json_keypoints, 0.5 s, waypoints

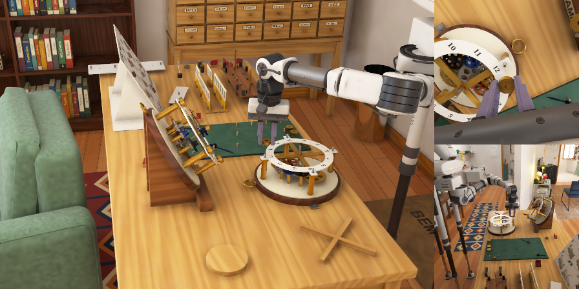R 667 -9 140, -1 0 -100, 97 -24 -1, 24. Base. Camera 1021 1296 848, -14 -87 -48, -99 15 2
{"arm": {"points": [668.0, -8.9, 259.6, 645.7, -3.5, 139.7, 688.7, -14.2, 139.5]}, "base": [0.0, 0.0, 0.000]}

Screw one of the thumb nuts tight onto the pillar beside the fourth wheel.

{"arm": {"points": [674.1, 11.2, 245.7, 664.0, 12.7, 125.7, 684.1, 10.8, 125.7]}, "base": [-0.1, -0.2, 0.000]}
